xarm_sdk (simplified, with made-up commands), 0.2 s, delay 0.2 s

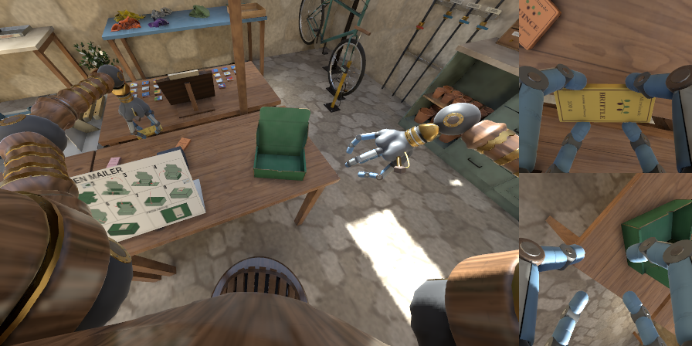R 566 -333 1000, 12 48 -87, 84 42 35, 80, tips 0 -50 179, 50 0 179, 0 50 179, -49 0 179. L 763 679 899, 0 0 -100, -100 8 0, 76, tips 0 48 178, 48 2 178, -2 -47 178, -49 -1 178. Base. Camera 108 8 1542, 56 6 -83, 10 -99 0
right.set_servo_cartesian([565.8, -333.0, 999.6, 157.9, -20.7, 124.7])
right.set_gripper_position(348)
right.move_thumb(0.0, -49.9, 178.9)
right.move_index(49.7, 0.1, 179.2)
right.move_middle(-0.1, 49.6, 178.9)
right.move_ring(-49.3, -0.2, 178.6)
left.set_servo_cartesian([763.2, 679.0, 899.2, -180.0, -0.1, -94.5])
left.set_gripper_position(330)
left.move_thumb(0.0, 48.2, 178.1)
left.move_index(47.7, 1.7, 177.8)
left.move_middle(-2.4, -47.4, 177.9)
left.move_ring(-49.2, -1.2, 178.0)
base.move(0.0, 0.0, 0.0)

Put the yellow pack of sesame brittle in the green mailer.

right.set_servo_cartesian([565.8, -333.2, 999.5, 157.9, -20.8, 124.7])
right.move_thumb(0.0, -49.4, 178.9)
right.move_index(49.4, 0.1, 179.1)
right.move_middle(-0.1, 49.3, 178.8)
right.move_ring(-49.1, -0.2, 178.5)
left.set_servo_cartesian([761.6, 679.2, 900.0, -180.0, 0.0, -94.5])
left.set_gripper_position(264)
left.move_thumb(0.0, 37.7, 174.9)
left.move_index(34.7, -7.3, 173.8)
left.move_middle(4.6, -33.4, 173.9)
left.move_ring(-33.3, 9.9, 173.1)
base.move(0.0, -0.1, 0.0)
